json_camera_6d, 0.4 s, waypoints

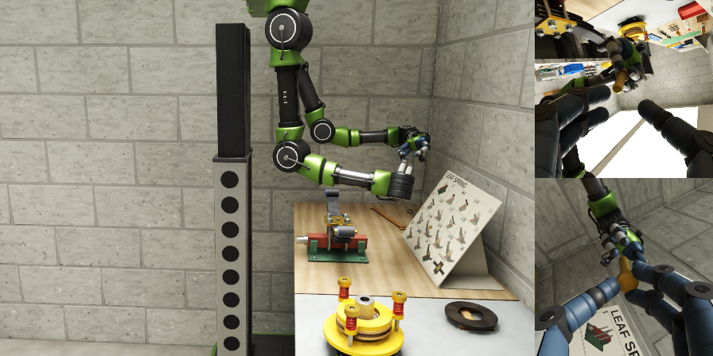R 469 -27 1473, 41 -49 77, 18 -78 -59, 6, tips 0 -12 144, 12 16 147, -12 7 146. L 518 -83 1550, -48 46 -75, 78 -17 -60, 25, tips 0 22 145, 12 -20 147, -12 -21 146. Base. Camera 1435, 1 -97 -23
{"right": {"position": [0.469, -0.027, 1.473], "rotation": [-0.894, -0.383, 0.231, 0.183, -0.785, -0.592], "gripper": 0.006, "thumb": [0.000, -0.012, 0.144], "index": [0.012, 0.016, 0.147], "middle": [-0.012, 0.007, 0.146]}, "left": {"position": [0.518, -0.083, 1.550], "rotation": [0.407, 0.869, 0.280, 0.780, -0.171, -0.602], "gripper": 0.025, "thumb": [0.000, 0.022, 0.145], "index": [0.012, -0.020, 0.147], "middle": [-0.012, -0.021, 0.146]}, "base": [0.000, 0.000, 0.000]}

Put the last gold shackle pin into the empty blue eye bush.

{"right": {"position": [0.470, -0.037, 1.471], "rotation": [-0.896, -0.382, 0.227, 0.181, -0.781, -0.598], "gripper": 0.000, "thumb": [0.000, 0.011, 0.133], "index": [0.012, -0.009, 0.135], "middle": [-0.012, -0.007, 0.139]}, "left": {"position": [0.519, -0.092, 1.548], "rotation": [0.404, 0.872, 0.276, 0.780, -0.171, -0.602], "gripper": 0.025, "thumb": [0.000, 0.022, 0.145], "index": [0.012, -0.020, 0.147], "middle": [-0.012, -0.021, 0.146]}, "base": [0.000, 0.000, 0.000]}
